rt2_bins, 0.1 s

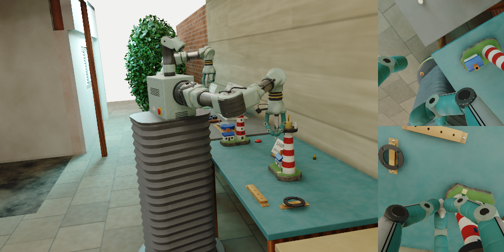R 306 -512 265, 0 0 -100, 55 84 0, 5, tips 0 -10 146, 10 6 146, -9 5 147. L 474 400 387, -1 0 -100, 96 -28 -1, 77, tips 0 -27 106, 49 -28 147, -49 -28 146. Base. Camera -572 -1572 643, 39 89 -23, 91 -41 -7

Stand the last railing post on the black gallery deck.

0 140 134 142 129 127 114 255 128 128 128 128 128 128 128 128 128 128 128 128 128 128 128 117 128 128 128 128 128 128 128 128 128 128 128 128
